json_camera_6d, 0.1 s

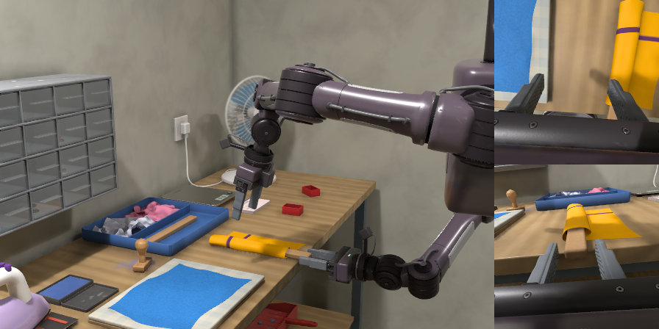R 155 234 1443, -89 -10 45, 46 -22 86, 46. L -5 107 1376, -23 91 34, 44 -22 87, 81. Base. Camera 1405, -1 -97 -24
{"right": {"position": [0.155, 0.234, 1.443], "rotation": [-0.009, -0.971, -0.238, 0.463, -0.215, 0.860], "gripper": 0.046}, "left": {"position": [-0.005, 0.107, 1.376], "rotation": [-0.869, -0.348, 0.352, 0.440, -0.218, 0.871], "gripper": 0.081}, "base": [0.000, 0.000, 0.000]}

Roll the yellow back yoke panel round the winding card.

{"right": {"position": [0.155, 0.234, 1.443], "rotation": [-0.010, -0.971, -0.238, 0.463, -0.215, 0.860], "gripper": 0.039}, "left": {"position": [-0.005, 0.107, 1.375], "rotation": [-0.869, -0.348, 0.352, 0.440, -0.218, 0.871], "gripper": 0.081}, "base": [0.000, 0.000, 0.000]}
